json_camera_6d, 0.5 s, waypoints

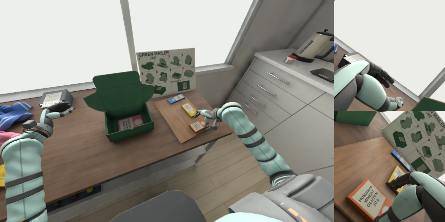R 194 64 631, -7 66 75, -49 -68 55, 81, tips 13 -8 104, 17 86 105, 3 87 105. L -431 -20 490, 55 -49 67, 82 47 -33, 30, tips 13 -18 104, 17 -61 105, 3 -61 105. Base. Head -22 39. Camera 1314, 7 -66 -75
{"right": {"position": [0.194, 0.064, 0.631], "rotation": [-0.871, 0.330, -0.364, -0.487, -0.678, 0.550], "gripper": 0.081, "thumb": [0.013, -0.008, 0.104], "index": [0.017, 0.086, 0.105], "middle": [0.003, 0.087, 0.105]}, "left": {"position": [-0.431, -0.020, 0.490], "rotation": [0.149, -0.731, -0.665, 0.818, 0.469, -0.332], "gripper": 0.030, "thumb": [0.013, -0.018, 0.104], "index": [0.017, -0.061, 0.105], "middle": [0.003, -0.061, 0.105]}, "base": [0.000, 0.000, 0.000], "head": [-0.379, 0.680]}

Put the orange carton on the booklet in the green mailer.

{"right": {"position": [0.193, 0.082, 0.654], "rotation": [-0.867, 0.335, -0.370, -0.494, -0.675, 0.548], "gripper": 0.046, "thumb": [0.013, 0.010, 0.105], "index": [0.017, 0.071, 0.106], "middle": [0.003, 0.071, 0.105]}, "left": {"position": [-0.431, -0.020, 0.490], "rotation": [0.149, -0.731, -0.665, 0.818, 0.469, -0.332], "gripper": 0.030, "thumb": [0.013, -0.018, 0.104], "index": [0.017, -0.061, 0.105], "middle": [0.004, -0.061, 0.105]}, "base": [0.000, 0.000, 0.000], "head": [-0.379, 0.680]}
